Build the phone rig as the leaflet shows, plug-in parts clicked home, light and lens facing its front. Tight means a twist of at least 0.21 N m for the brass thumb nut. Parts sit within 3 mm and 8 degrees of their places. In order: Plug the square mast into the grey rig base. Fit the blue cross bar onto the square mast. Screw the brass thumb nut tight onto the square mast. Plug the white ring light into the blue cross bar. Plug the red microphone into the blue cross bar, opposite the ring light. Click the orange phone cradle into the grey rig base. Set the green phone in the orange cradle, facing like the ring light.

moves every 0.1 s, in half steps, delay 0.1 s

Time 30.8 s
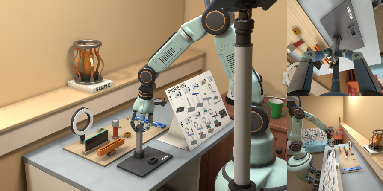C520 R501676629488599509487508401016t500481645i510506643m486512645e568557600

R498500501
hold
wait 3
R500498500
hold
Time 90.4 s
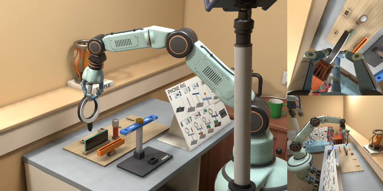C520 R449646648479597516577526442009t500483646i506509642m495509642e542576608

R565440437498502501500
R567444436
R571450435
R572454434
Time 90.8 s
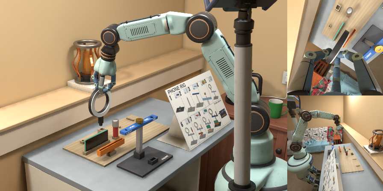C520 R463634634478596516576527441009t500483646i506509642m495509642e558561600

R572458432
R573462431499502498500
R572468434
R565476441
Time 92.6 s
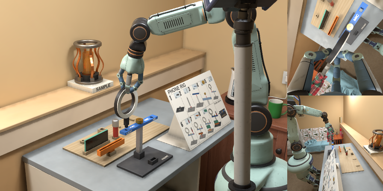C520 R488628612480596516576526441009t500483646i506509642m495509642e584550590

R499510498
R499510498
R500510500
R500510500
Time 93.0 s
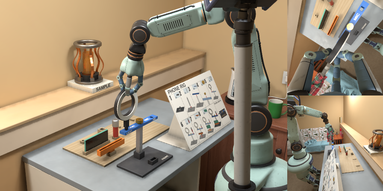C520 R488630612480597516576526441009t500483646i506509642m495509642e584550590

R500510500
R502510499
R502512499
R500512500
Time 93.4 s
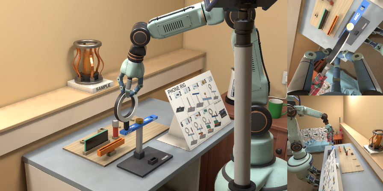C520 R488631612479596517576527441009t500483646i506509642m495509642e583550590

R500498500
hold
R498498501
hold
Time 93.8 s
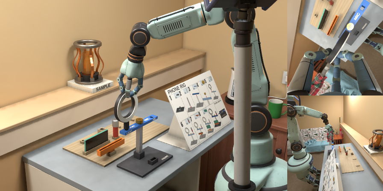C520 R488631612480596517576526441009t500483646i506509642m495509642e583550590

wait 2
R500500500
R500502500
R500506500
R500510500
R500512500
R500516500
R500518500
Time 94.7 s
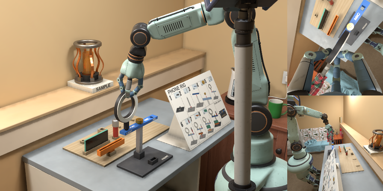C520 R488632612479596517576527441009t500483646i506509642m495509642e583550590

R500518500
R500516500499502498500
R500518500t500531480i476481478m524480477
hold
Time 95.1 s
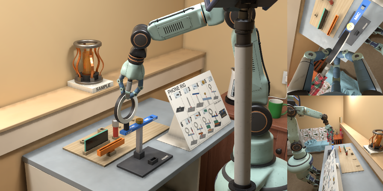C520 R488633612479596517576527440009t500482646i506508642m495509642e583550590

Rt500532480i476481477m525480476
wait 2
R499506503
R501498502
R500496500
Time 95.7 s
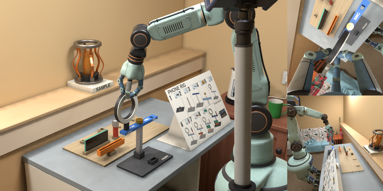C520 R488633612480596517576526440009t500483646i506509642m495509642e583550590

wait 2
R500498500t500517492i487489490m513488490
Rt500499500i499500500m501500500
Rt500498500i502501500m498501500
Rt500496500i503502500m497502500
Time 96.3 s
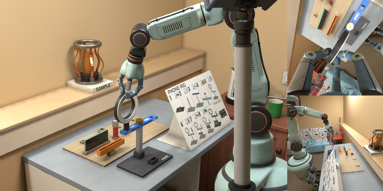C520 R488632612480597517576526440013t500480647i507510643m494510643e583550590

Rt500492499i509504501m489504501
Rt500491499i512503502m487504502
Rt500494500i513503503m486503503
Rt500498500m490501502
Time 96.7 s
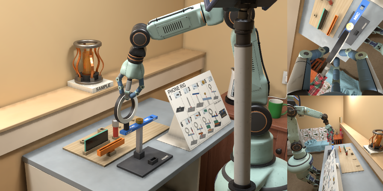C520 R488632612480597517576526440032t500471646i518513644m482514645e583550590

Ri506501502m494500502
Rt500501500
Rm498500501
R500498500
hold
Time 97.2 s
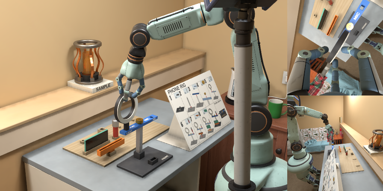C520 R488632612480597517576526440039t500472646i524514646m476514647e583550590

hold
hold
R500484500t500490500i509505500m491505500
R500464500
